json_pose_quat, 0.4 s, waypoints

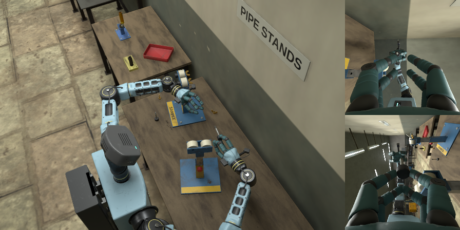R 509 47 1128, -11 99 5, -2 4 -100, 22, tips 18 -17 130, 19 21 131, -19 5 126, -19 -5 126. L 509 241 1162, 32 -95 -4, -2 -5 100, 19, tips 18 17 131, 19 -18 131, -19 -18 131, -19 17 131. Base. Camera 66 -695 2375, 20 61 -77, 91 -40 -8
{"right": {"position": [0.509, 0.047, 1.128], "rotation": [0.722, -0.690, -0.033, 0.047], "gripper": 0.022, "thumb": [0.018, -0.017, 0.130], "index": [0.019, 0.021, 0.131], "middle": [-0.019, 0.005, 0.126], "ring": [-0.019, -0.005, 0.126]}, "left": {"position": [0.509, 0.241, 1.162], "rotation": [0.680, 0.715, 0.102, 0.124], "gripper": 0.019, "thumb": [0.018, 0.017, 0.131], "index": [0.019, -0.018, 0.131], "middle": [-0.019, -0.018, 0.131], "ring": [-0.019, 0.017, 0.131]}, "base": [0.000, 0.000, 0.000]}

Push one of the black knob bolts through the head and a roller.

{"right": {"position": [0.454, -0.028, 1.074], "rotation": [0.696, -0.718, 0.023, -0.011], "gripper": 0.007, "thumb": [0.018, 0.012, 0.114], "index": [0.019, -0.023, 0.102], "middle": [-0.019, -0.022, 0.105], "ring": [-0.019, 0.022, 0.105]}, "left": {"position": [0.514, 0.197, 1.091], "rotation": [0.685, 0.724, -0.069, -0.043], "thumb": [0.018, 0.018, 0.132], "index": [0.019, -0.017, 0.132]}}
